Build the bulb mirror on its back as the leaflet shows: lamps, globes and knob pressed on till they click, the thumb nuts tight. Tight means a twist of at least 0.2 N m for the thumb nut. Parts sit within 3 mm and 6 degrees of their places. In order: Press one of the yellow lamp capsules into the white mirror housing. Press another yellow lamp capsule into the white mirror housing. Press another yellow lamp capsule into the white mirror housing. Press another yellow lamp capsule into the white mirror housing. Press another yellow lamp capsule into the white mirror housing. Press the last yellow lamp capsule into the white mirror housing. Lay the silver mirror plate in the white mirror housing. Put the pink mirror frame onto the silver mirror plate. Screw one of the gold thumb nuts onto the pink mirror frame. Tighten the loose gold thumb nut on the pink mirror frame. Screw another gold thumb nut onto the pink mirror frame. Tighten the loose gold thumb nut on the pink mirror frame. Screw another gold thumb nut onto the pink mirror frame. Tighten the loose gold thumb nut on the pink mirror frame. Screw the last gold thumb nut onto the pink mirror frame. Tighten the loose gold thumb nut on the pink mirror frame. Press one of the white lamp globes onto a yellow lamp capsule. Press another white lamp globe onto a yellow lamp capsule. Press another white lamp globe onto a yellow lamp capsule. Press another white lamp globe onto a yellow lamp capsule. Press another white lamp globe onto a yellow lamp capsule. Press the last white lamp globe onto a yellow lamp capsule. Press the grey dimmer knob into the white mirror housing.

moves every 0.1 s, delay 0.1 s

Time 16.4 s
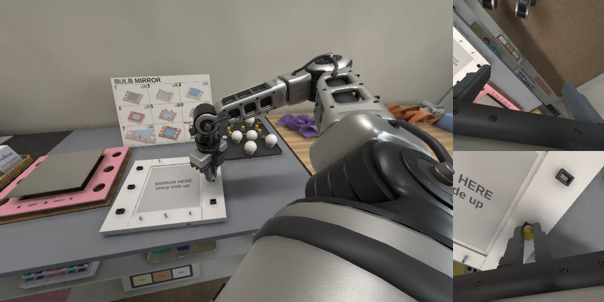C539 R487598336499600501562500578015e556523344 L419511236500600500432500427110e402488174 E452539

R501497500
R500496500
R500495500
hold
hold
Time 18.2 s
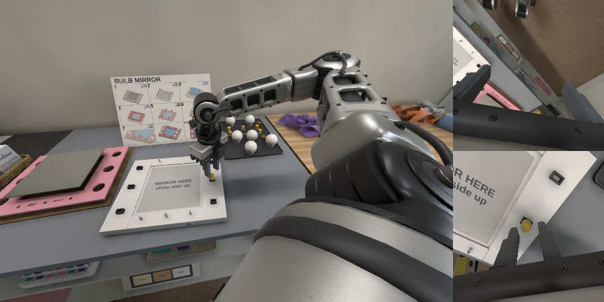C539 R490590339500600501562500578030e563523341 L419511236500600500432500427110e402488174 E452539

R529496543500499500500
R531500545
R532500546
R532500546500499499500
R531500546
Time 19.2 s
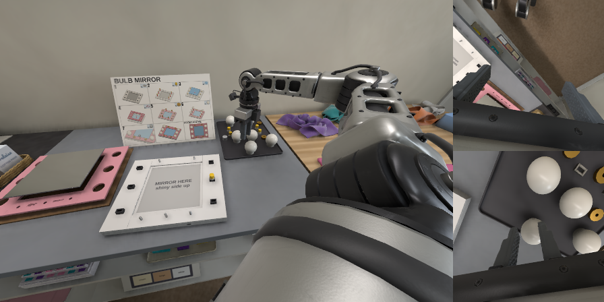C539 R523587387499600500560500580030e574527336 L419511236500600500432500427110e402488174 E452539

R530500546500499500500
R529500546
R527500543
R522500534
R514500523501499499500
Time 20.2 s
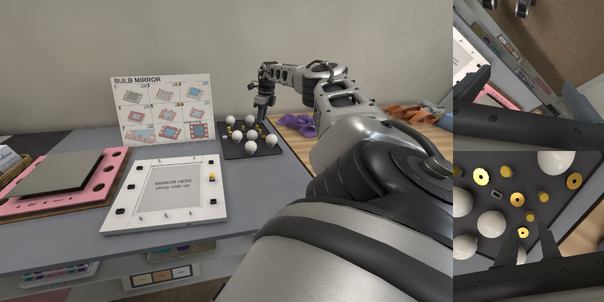C539 R542588414500600500559500581030e557527343 L419511236500600500432500427110e402488174 E452539

R501517502
R501526502
R501530501
R501526501501501500500
R500518501
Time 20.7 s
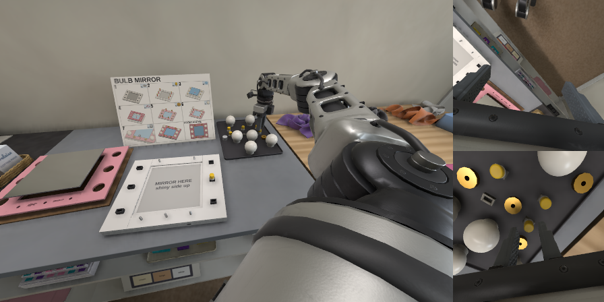C539 R543600414500600500559500581030e554532344 L419511236500600500432500427110e402488174 E452539

R499509500
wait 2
R501499500500500500470
hold
R500500500
hold
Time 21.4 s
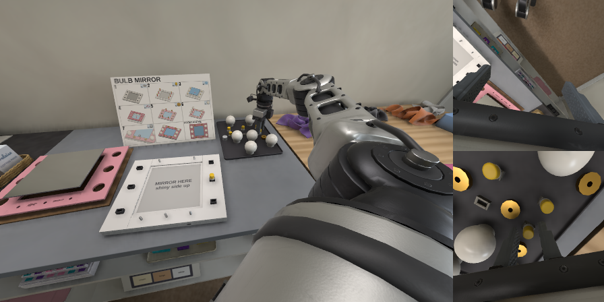C539 R543602415500600501560499580030e554533344 L419511236500600500432500427110e402488174 E452539

hold
hold
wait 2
R500490500
R499479500
R496467496
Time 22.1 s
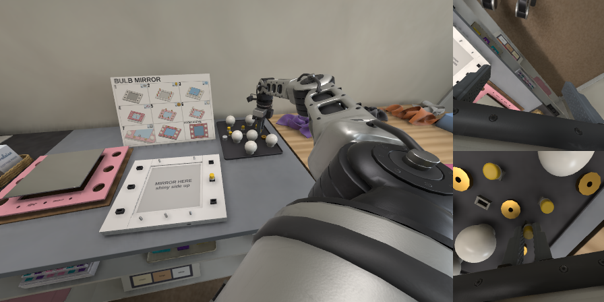C539 R543599414500600500560499580015e555531344 L419511236500600500432500427110e402488174 E452539

R491461490e517479493
R481465480
R472476470
R466488465
R464496462499501500500
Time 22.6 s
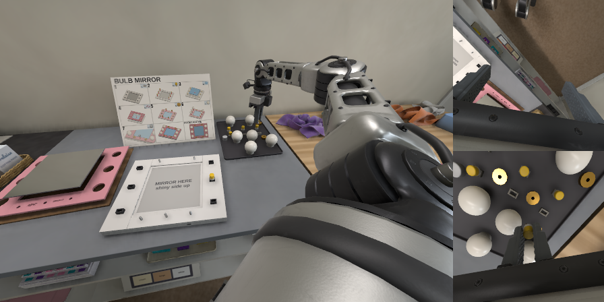C539 R533583405500600501559499580015e566524340 L419511236500600500432500427110e402488174 E452539

R462500461
R462500461
R462501461499501501500
R462501461e495495502
R462501461e492493503
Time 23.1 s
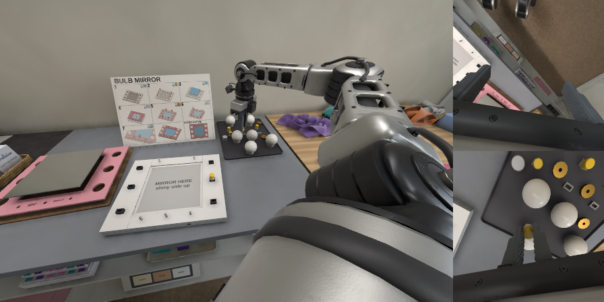C539 R513583385500600501561499579015e568524339 L419511236500600500432500427110e402488174 E452539

R462500461500501500500e489492504
R462501461
R462502462
R464507464
R468512468
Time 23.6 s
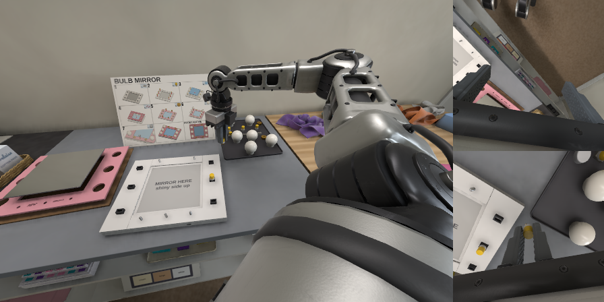C539 R492584364500600501562499579015e559520342 L419511236500600500432500427110e402488174 E452539

R481517479499501500500
R492518491
R498512498
hold
hold
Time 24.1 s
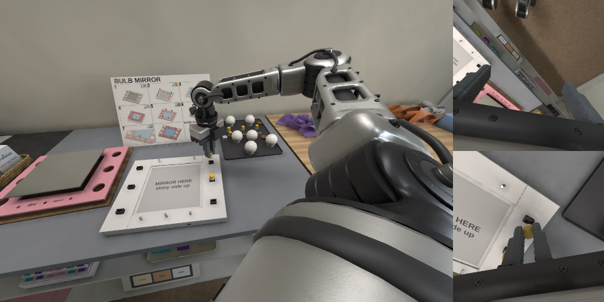C539 R485591357500600500562500578014e554521343 L419511236500600500432500427110e402488174 E452539

hold
R501506501e499499500
R501513500e500499500
R501516500
R500516500
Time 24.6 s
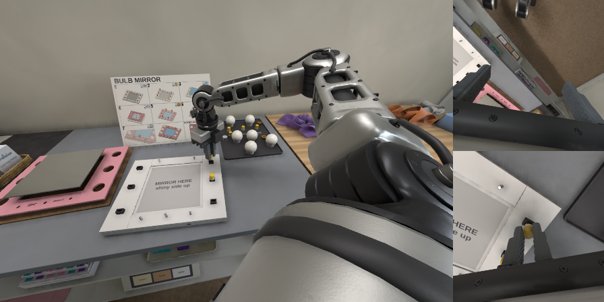C539 R486595357500600500562500578014e554521344 L419511236500600500432500427110e402488174 E452539

R500516501
R500515501
R500515501
R500514501500499500500
R501509501
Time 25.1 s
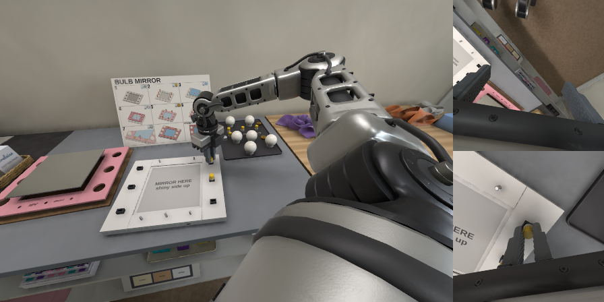C539 R485597357500600501562500579014e553522345 L419511236500600500432500427110e402488174 E452539

R501503501500500500500
R500500501
R500498501
hold
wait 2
R500498501500500500516
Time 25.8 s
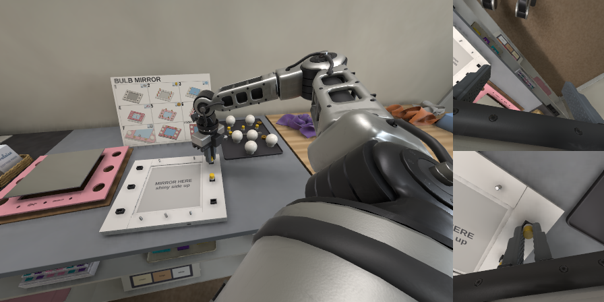C539 R486597357500600500562500578014e554522344 L419511236500600500432500427110e402488174 E452539

R500499501
hold
hold
hold
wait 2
R500491499
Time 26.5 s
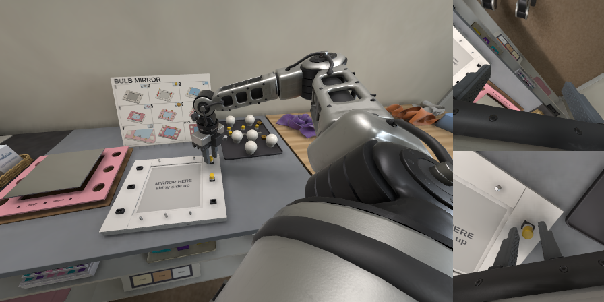C539 R486597357500600500562500578030e554522344 L419511236500600500432500427110e402488174 E452539

R501482502501500500500
R505478514502500502500
R511480528503499504497
R515487540505499507500
R517496546506499508500
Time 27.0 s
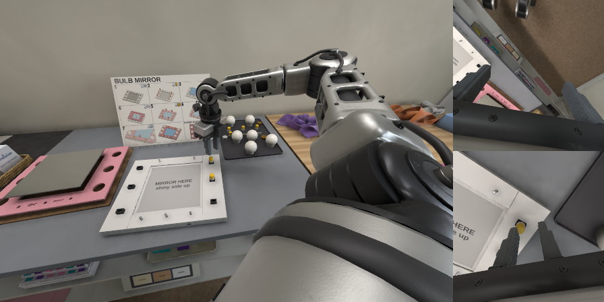C539 R489588365496600504561500579027e560522342 L419511236500600500432500427110e402488174 E452539

R518500549506499508500
R518500550506499508497e511504496
R518499549506499508500
R518499549506499508500
R517500548506499507500
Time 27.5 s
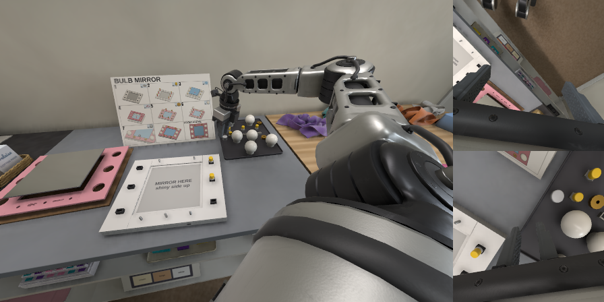C539 R499587391481597514560501580024e566525340 L419511236500600500432500427110e402488174 E452539

R516499545506500507500
R512499534505500506500
R509499523504500504497
R504500511502500501497
hold
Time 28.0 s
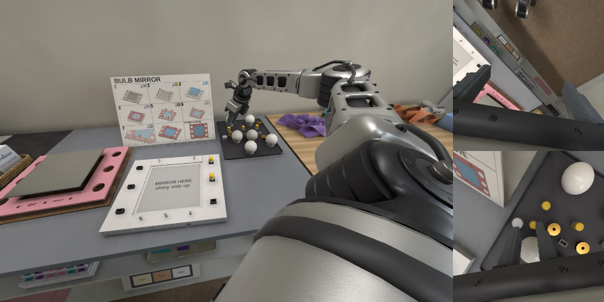C539 R506587409471593522560500580021e565526340 L419511236500600500432500427110e402488174 E452539

R499500500
hold
hold
hold
R500508500
R500517500
